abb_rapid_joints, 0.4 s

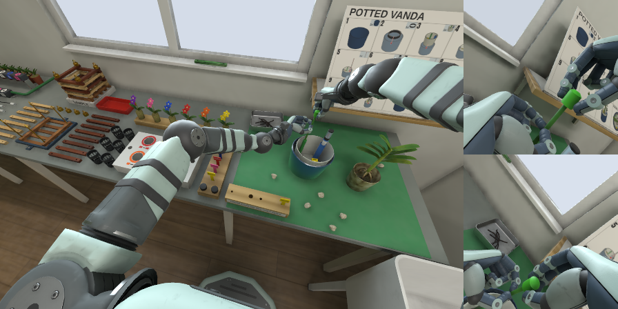R joints 133 11 29 74 23 -20 -22, 668 -133 1057, 3 7 -100, 99 16 4, 9, tips 13 25 104, 20 50 106, 5 43 104, -8 37 46. L joints 94 -2 33 58 -35 23 33, 670 -135 999, 14 -99 -4, -99 -14 0, 0, tips 14 -31 90, 16 -44 92, 6 -38 53, -9 -36 47. Torso joints 719. Base. Head 15 51. Camera 130 18 1445, 60 16 -78, 25 -97 0
T_ROB_R: MoveAbsJ [132.5,11.1,29.0,74.2,22.6,-19.7,-21.5], vmax, fine, tool0;
T_ROB_R: g_MoveTo 8.8;
T_ROB_R: Set_thumb [12.7,25.0,104.4];
T_ROB_R: Set_index [20.3,49.9,106.3];
T_ROB_R: Set_middle [5.3,42.9,104.1];
T_ROB_R: Set_ring [-8.2,36.5,46.4];
T_ROB_L: MoveAbsJ [94.3,-1.8,32.9,58.2,-35.0,22.7,32.8], vmax, fine, tool0;
T_ROB_L: g_MoveTo 0.0;
T_ROB_L: Set_thumb [14.3,-30.9,90.1];
T_ROB_L: Set_index [15.9,-43.6,91.7];
T_ROB_L: Set_middle [5.6,-37.7,52.5];
T_ROB_L: Set_ring [-9.0,-35.8,46.6];
Set_torso [718.6];
Set_base [0.0,0.0,0.0];
Set_head [14.6,51.3];

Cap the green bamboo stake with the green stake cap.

T_ROB_R: MoveAbsJ [134.1,15.6,29.5,76.5,14.8,-18.0,-28.5], vmax, fine, tool0;
T_ROB_R: g_MoveTo 29.7;
T_ROB_R: Set_thumb [12.9,15.2,104.4];
T_ROB_R: Set_index [19.6,61.6,105.3];
T_ROB_R: Set_middle [5.3,60.0,105.0];
T_ROB_R: Set_ring [-8.2,35.5,50.9];
T_ROB_L: MoveAbsJ [94.2,-1.8,32.9,58.1,-35.0,22.6,32.8], vmax, fine, tool0;
T_ROB_L: g_MoveTo 0.2;
T_ROB_L: Set_thumb [15.7,-37.8,86.7];
T_ROB_L: Set_index [17.9,-35.7,86.7];
T_ROB_L: Set_middle [5.6,-37.7,52.4];
T_ROB_L: Set_ring [-9.1,-35.8,46.5];
Set_base [0.1,-0.1,0.0];
